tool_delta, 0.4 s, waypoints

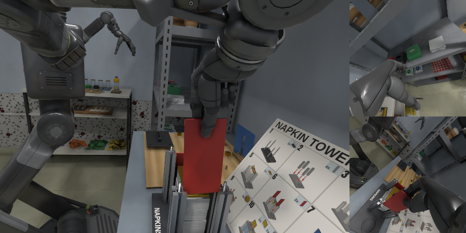R 61 107 294, 8 99 13, -18 -11 98, 0, tips 16 39 124, 24 54 126, 6 53 126, -10 43 56, -22 42 51. L -326 -2 1277, 0 100 0, -89 0 -46, 96, tips 15 12 123, 21 -106 124, 4 -106 125, -13 -107 122, -28 -104 102. Base. Camera 399, 3 30 95, 100 -9 0

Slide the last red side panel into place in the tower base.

R489499510499509501500t501510497i499495497m500493497r500499500l500500500 L500499500500500500500 B500500500
